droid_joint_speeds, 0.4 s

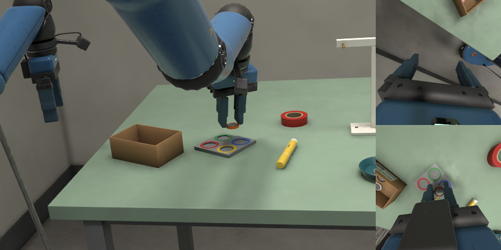R joints -6 43 51 8 -82 -33, 713 -115 61, 19 17 -97, 63 -78 -1, 27. L joints 4 29 87 0 -115 114, 594 247 116, 2 -1 -100, -89 -46 -1, 94. Torso joints 667. Camera -401 -494 480, 86 37 -34, 36 -93 -10

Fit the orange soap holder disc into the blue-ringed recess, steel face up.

[0.03, 0.08, -0.33, -0.01, 0.24, -0.03, 0.76, 0.00, 0.00, 0.00, 0.00, 0.00, 0.00, 0.00, 0.000]
